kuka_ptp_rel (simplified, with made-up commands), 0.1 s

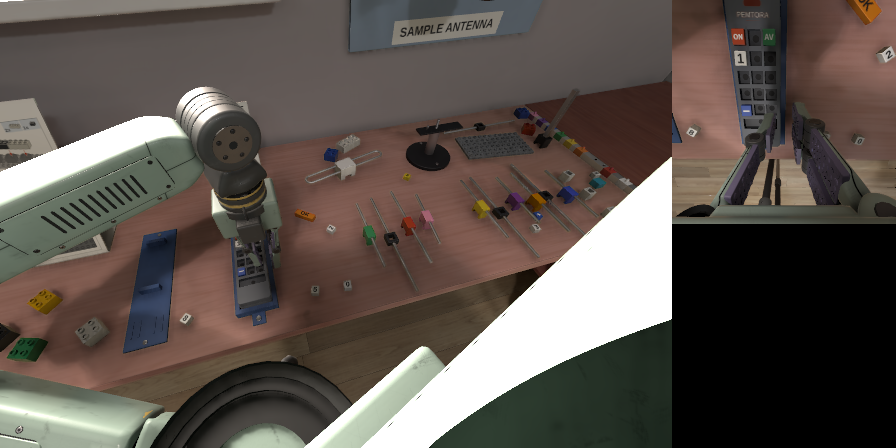R joints -52 103 69 137 66 94 -69, 509 -101 78, 0 0 -100, -33 -94 0, 19. Torso joints 532. Base. Camera 218 -44 496, 51 -37 -78, -58 -81 0

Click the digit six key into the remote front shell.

PTP_REL {A1 0.16, A2 0.10, A3 0.00, A4 0.00, A5 -0.03, A6 -0.01, A7 -0.16}
SET_base({forward -6.8, left -15.8, turn_left 0.06})
